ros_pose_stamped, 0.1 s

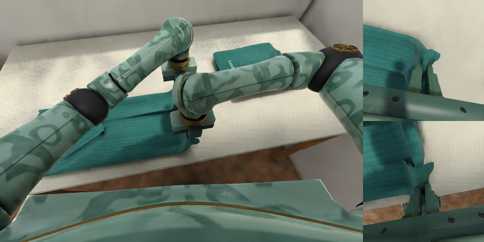R 325 -41 876, -1 -1 -100, 14 -99 1, 8. L 518 -13 877, 1 0 -100, 14 -99 1, 8. Base. Camera 147 -3 1312, 46 -2 -89, -5 -100 0
right_pose: {position: {x: 0.3253, y: -0.0415, z: 0.8765}, orientation: {x: 0.998, y: 0.069, z: -0.005, w: 0.003}}
right_gripper: {position: 0.0079}
left_pose: {position: {x: 0.5181, y: -0.0134, z: 0.8770}, orientation: {x: 0.998, y: 0.068, z: 0.007, w: 0.003}}
left_gripper: {position: 0.0084}
base: {forward: 0.0000, left: 0.0000, turn_left: 0.000}

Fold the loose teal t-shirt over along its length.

right_pose: {position: {x: 0.3245, y: -0.0291, z: 0.8967}, orientation: {x: 0.998, y: 0.069, z: -0.006, w: 0.003}}
right_gripper: {position: 0.0054}
left_pose: {position: {x: 0.5166, y: -0.0011, z: 0.8970}, orientation: {x: 0.998, y: 0.068, z: 0.005, w: 0.001}}
left_gripper: {position: 0.0053}
base: {forward: 0.0001, left: 0.0001, turn_left: 0.000}
